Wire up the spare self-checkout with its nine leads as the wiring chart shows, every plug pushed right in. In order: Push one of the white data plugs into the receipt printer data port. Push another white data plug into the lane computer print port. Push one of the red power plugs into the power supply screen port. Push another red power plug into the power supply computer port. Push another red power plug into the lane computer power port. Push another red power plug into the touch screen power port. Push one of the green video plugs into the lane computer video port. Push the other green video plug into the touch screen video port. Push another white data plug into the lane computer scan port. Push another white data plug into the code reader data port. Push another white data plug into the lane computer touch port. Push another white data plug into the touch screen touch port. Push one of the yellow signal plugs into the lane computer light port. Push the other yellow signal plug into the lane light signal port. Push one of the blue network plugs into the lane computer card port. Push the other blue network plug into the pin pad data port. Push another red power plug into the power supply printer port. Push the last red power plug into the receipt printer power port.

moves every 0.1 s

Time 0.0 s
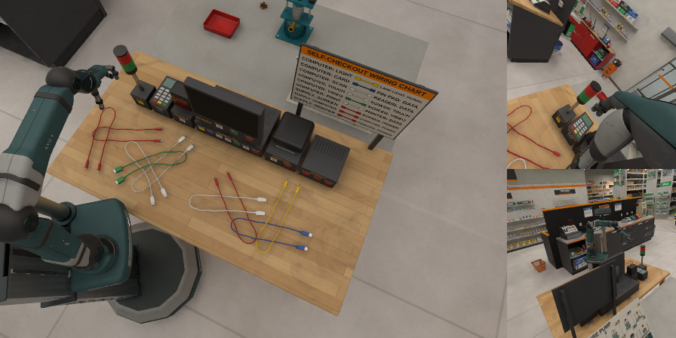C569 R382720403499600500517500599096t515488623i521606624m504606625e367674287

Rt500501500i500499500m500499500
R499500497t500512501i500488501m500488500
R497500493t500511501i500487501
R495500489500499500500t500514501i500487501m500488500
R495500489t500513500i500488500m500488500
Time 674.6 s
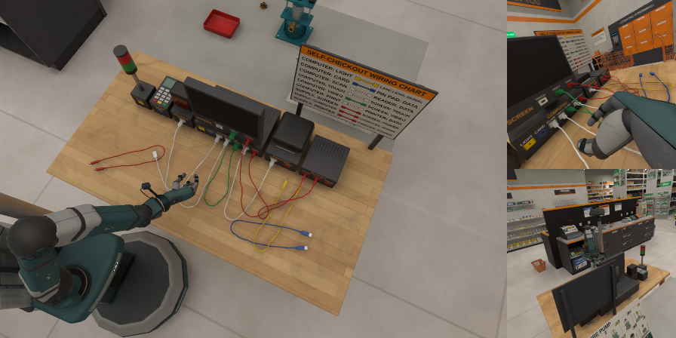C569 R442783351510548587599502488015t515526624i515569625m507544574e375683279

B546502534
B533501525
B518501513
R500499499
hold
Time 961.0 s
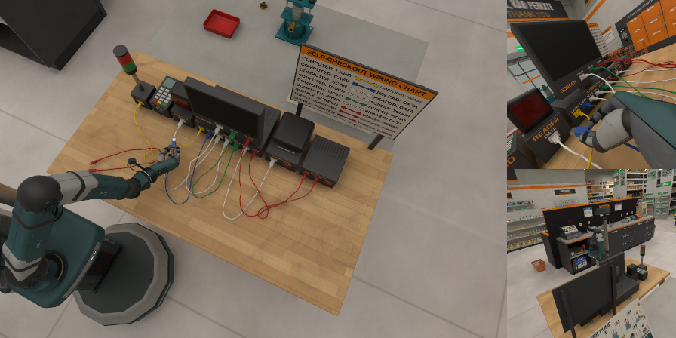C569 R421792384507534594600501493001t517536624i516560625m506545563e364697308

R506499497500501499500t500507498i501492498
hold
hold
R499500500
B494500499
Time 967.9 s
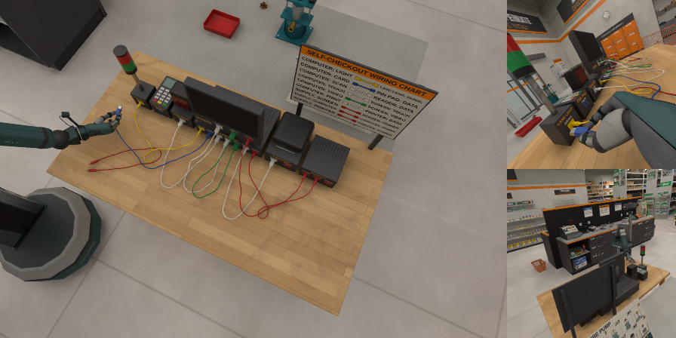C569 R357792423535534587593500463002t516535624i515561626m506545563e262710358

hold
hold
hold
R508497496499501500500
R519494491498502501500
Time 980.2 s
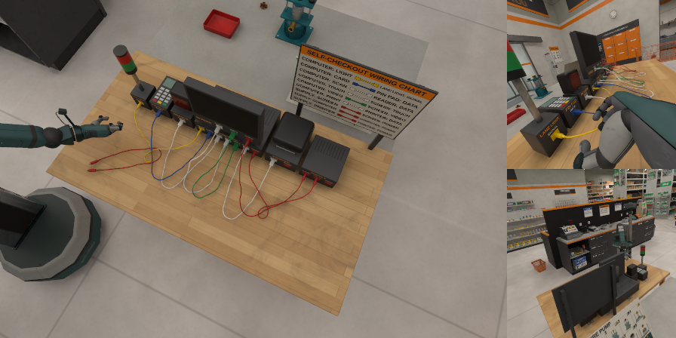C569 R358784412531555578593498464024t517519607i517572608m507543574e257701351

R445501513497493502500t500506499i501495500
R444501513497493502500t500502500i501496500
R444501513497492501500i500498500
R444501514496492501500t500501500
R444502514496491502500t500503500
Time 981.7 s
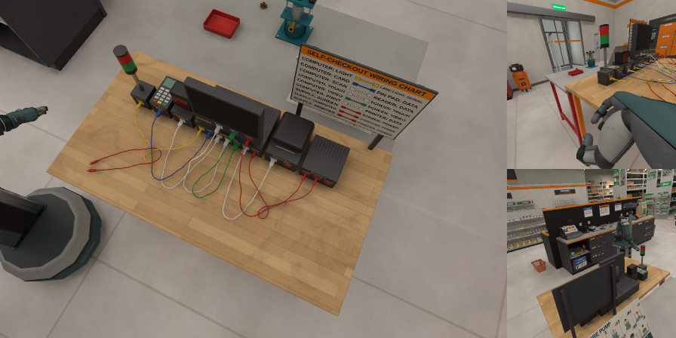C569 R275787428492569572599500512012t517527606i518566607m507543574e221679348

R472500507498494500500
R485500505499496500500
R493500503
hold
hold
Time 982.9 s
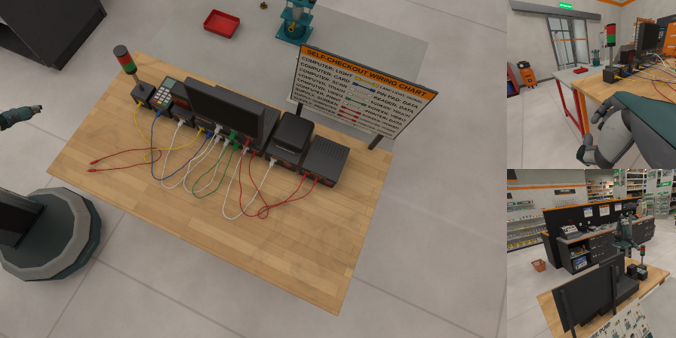C569 R271787429489569571599500515012t517527606i518566607m507543574e219679347

B507500500
B512500500
B517500499
B522500499
B527500499
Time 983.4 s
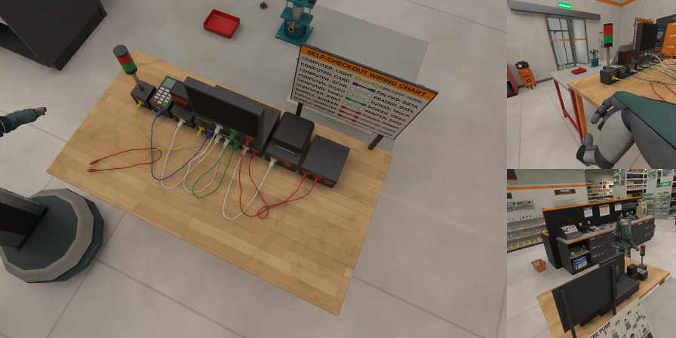C569 R277787426490570571599500515012t517527606i518566607m507543574e225679344

B532500499
B536500499
B540500498
B544500498
B548500498
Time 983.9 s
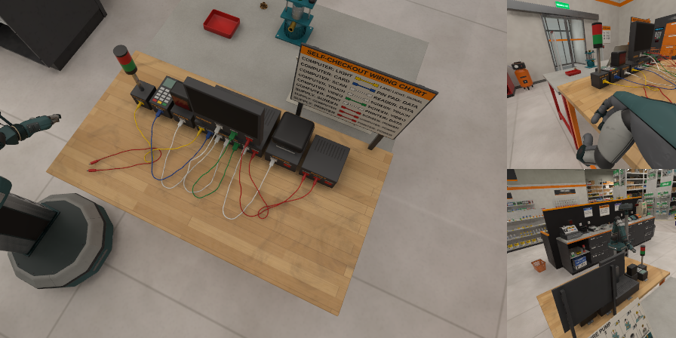C569 R294787417490570571599500514012t517527606i518566607m507543574e242679335

B552500498
B556500498
B559500498
B562500498
B565500497
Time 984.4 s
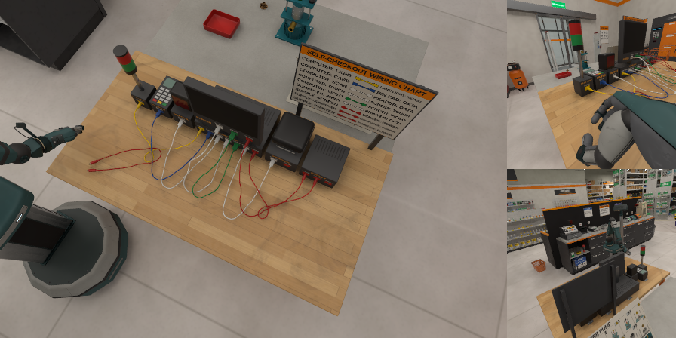C569 R321787404490569571599500514012t517527606i518566607m507543574e268679322

B568500497
B571500497
B572500497
B574500497
B576500497
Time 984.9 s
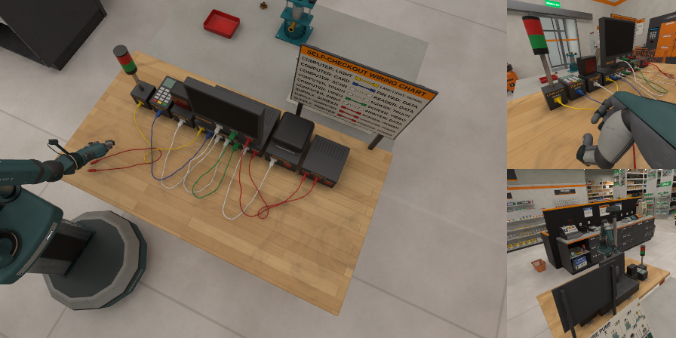C569 R355787387491569571599500513012t517527606i518566607m507543574e301679306

B578500497
B578500497
B579500497
B579499497
B580499497
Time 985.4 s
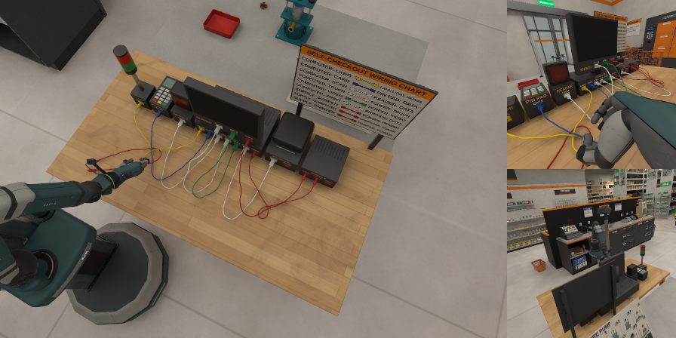C569 R392787367492569571599500512012t517527606i518566607m507543574e338679287

B580500498
B579500499
B578500498
B577500497
R500500500 B576500497
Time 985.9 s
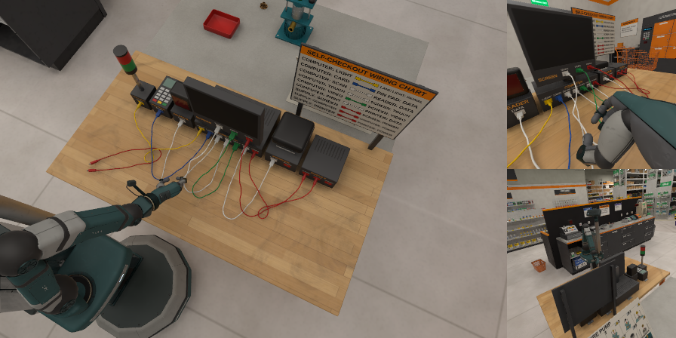C569 R429787348492569571599500511012t517527606i518566607m507543574e374679268

B574500497
B572500497
B570500497
B567500497
B565500498
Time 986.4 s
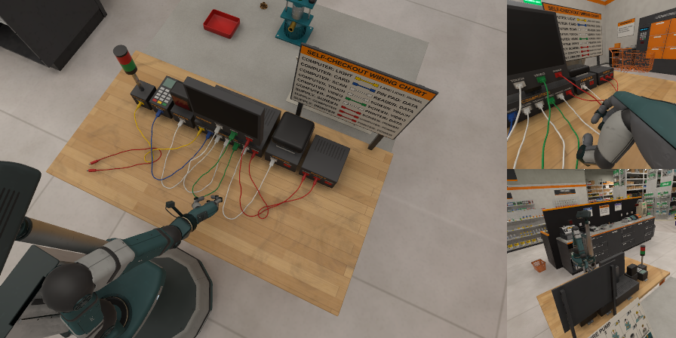C569 R462787329493569572599500510012t517527606i518566607m507543574e406679250

B561500498
B559500498
B555500498
B552500498
B547500498
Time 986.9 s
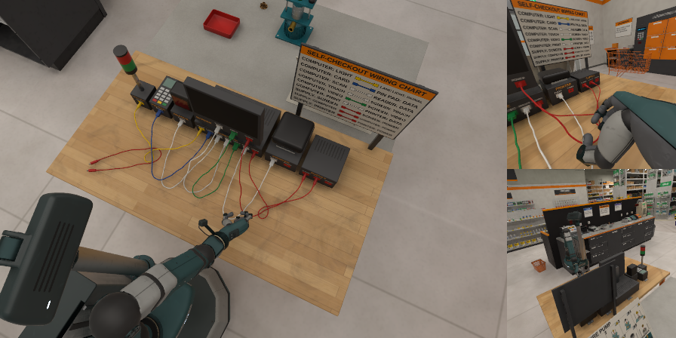C569 R489787314493569572600500509012t517527606i518566607m507543574e433679236

B543500498
B539500498
B535500499
B531500499
B526500499
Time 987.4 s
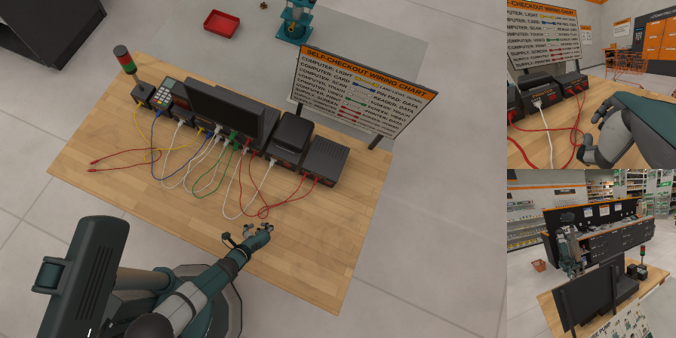C569 R507787304494569572600500509012t517527606i518566607m507543574e450679226

B521500499
B516500500
B512500500
B507500500
B502500502
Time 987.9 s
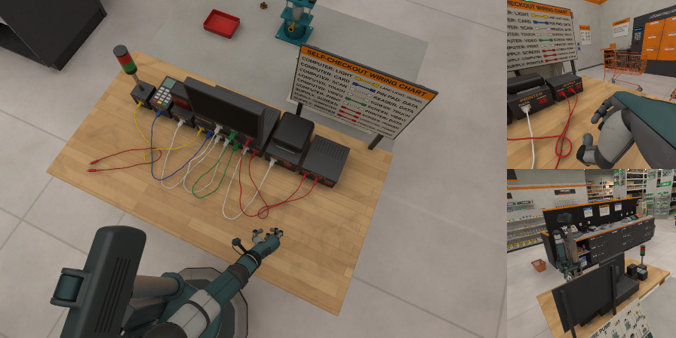C569 R514787300494569572600500509012t517527606i518566607m507543574e457679222

B500500507
B500500516
B500500525
R500500500 B500500534
B500500542
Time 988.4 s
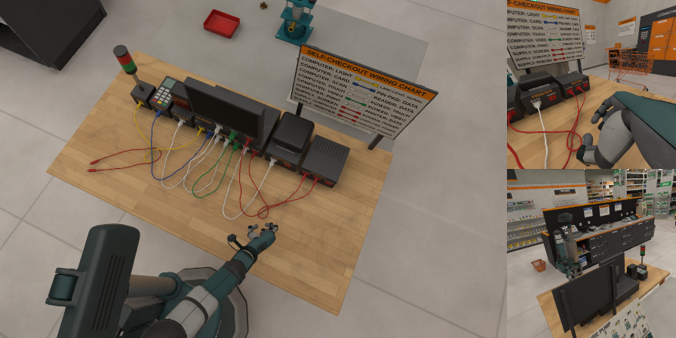C569 R508787306489569571599500515012t517527606i518566607m507543574e456679224

B500500551
R500500500 B500500558
R499500501 B500500565
B500500570
B500500575
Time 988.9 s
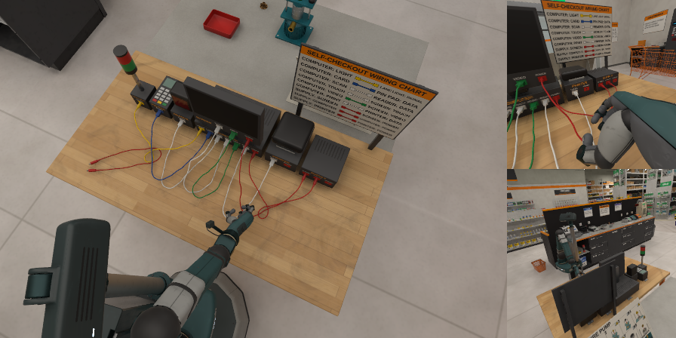C569 R485787322474569567593500536012t517527606i518566607m507543574e452679230

R499499500500500500500 B500500579
B500500583
B499500585
B499500586
B500500587
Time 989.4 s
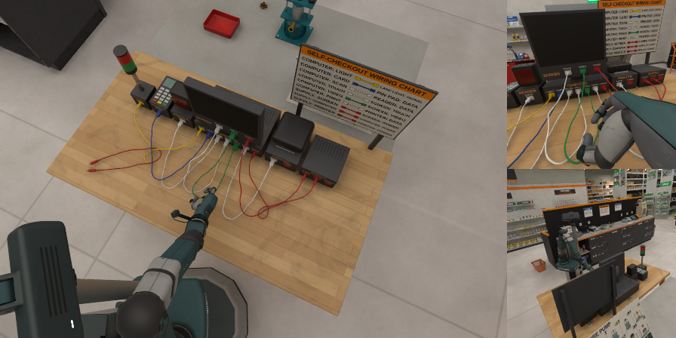C569 R448787334456569557579500562012t517527606i518566607m507543574e443679237

B500500586
B500500584
B500500582
B500500578
B500500574
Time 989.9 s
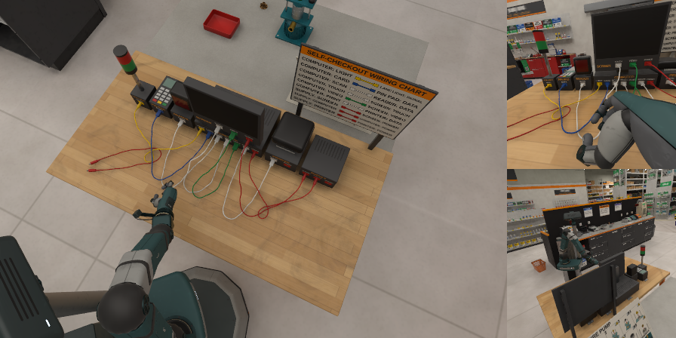C569 R409787336441569541557500582012t517527606i518566607m507543574e433679242

B500500568
B500500562
R501500500 B500500554
B500500547
B500500539
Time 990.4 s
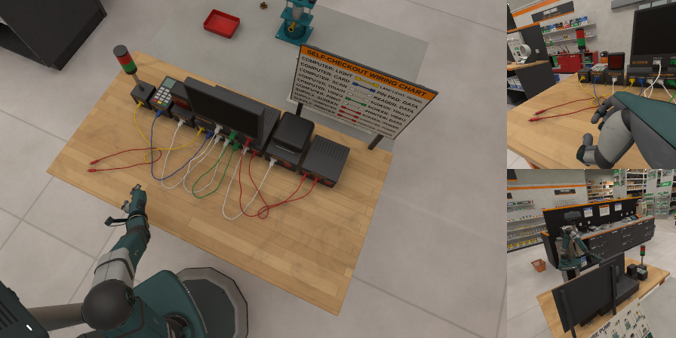C569 R383787330434569528539500592012t517527606i518566607m507543574e426679243

B500500530
R501500500 B500500521
B500500512
R501500500
hold
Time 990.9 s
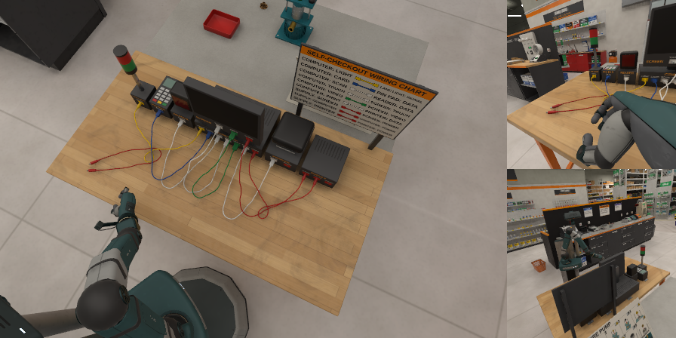C569 R374787327432570523532500595012t517527606i518566607m507543574e423679243

hold
R495501506 B500500500
R489502514500499500500
R480504524500498500500
R474505531500498500500
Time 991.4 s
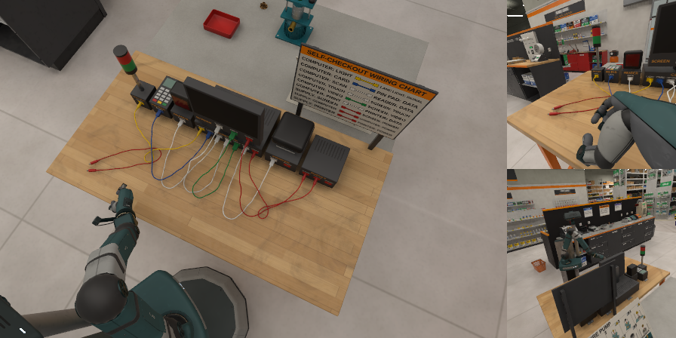C569 R370788332432570522531500595012t517527606i518566607m507543574e421681247

R470507535500498500500
R469510537500498500500
R469514538500498500500
R469517538501498500500
R471519535
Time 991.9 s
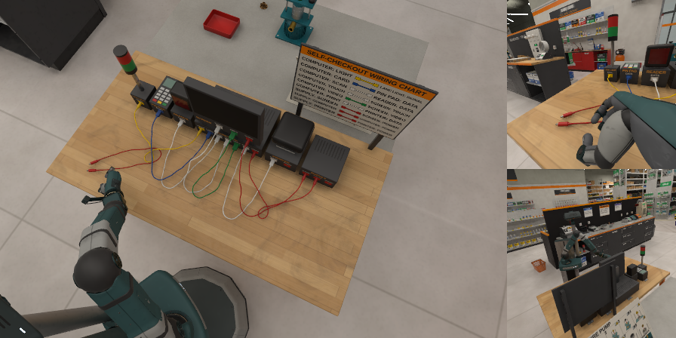C569 R354794351431570519527500596012t517527606i518566607m507543574e411692262

R475519531500499500500
R481515524500499500500
R488509516
R495504508
hold
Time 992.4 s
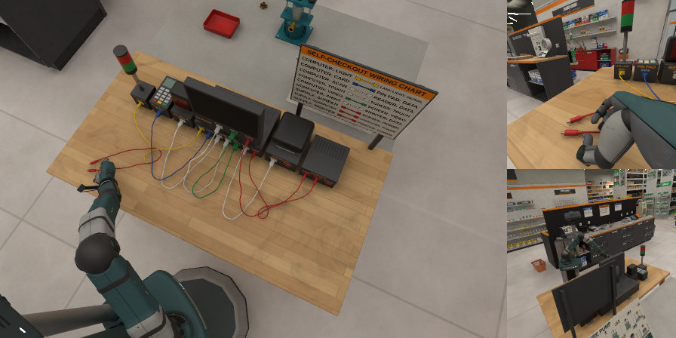C569 R345800361431570518525500597012t517527606i518566607m507543574e405701271

hold
hold
hold
R499500501500499498500
R499499502500497495500
R498499503499495492500
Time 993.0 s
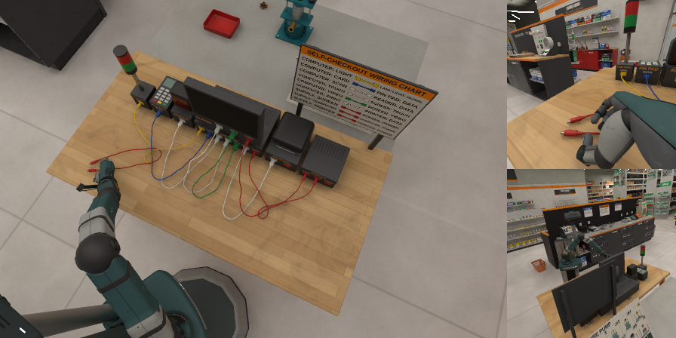C569 R345800362434573516523499597012t517527606i518566607m507543574e405701271

R497499504498493489500
R496499506498492487500
R497499506498491486500
R497499506498491487500
R497499505498491489500
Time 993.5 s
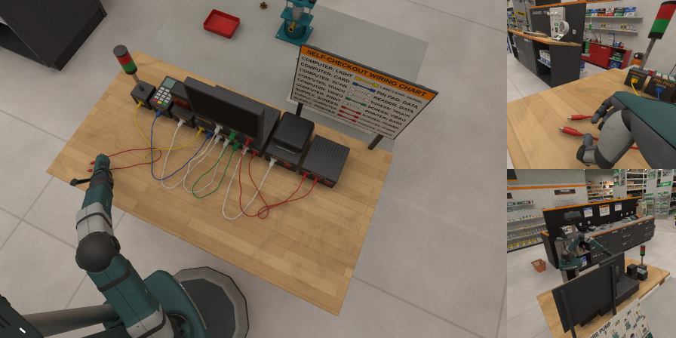C569 R344801365450586505508499600012t517527606i518566607m507543574e405703272

R498499504499493491500
R499499502499495494500
hold
hold
R500500500
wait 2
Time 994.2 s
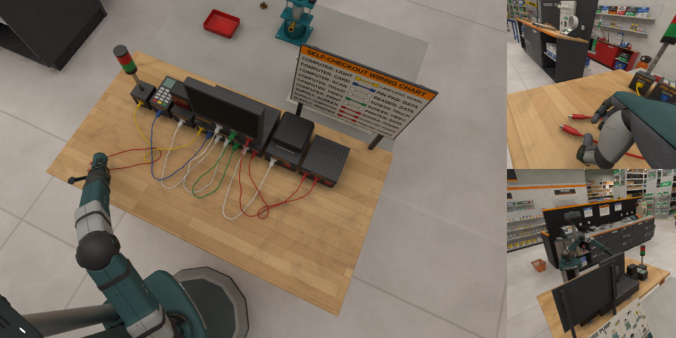C569 R343801365456590501502500600012t517527606i518566607m507543574e404704273

R493504500500499500500
R486508500500497499500
R482511500500496499500
R483512499500496499500
R489514499
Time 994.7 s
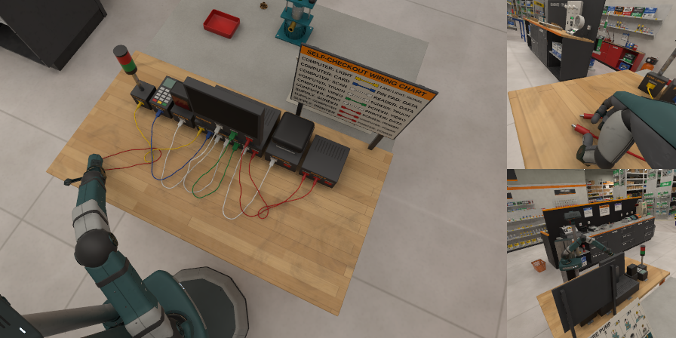C569 R336805365458591499497500600012t517527606i518566607m507543574e401708275

R494514500
R498514500
R500512499
R500507499
hold
